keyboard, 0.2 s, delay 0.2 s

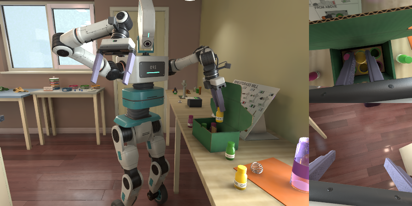R -170 75 683, -17 87 -45, -93 0 36, 128. L 333 238 891, 33 94 6, 19 0 -98, 26. Base. Camera 420, 0 23 97, 100 0 0

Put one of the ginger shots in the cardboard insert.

L> d1 f26 w1 x3
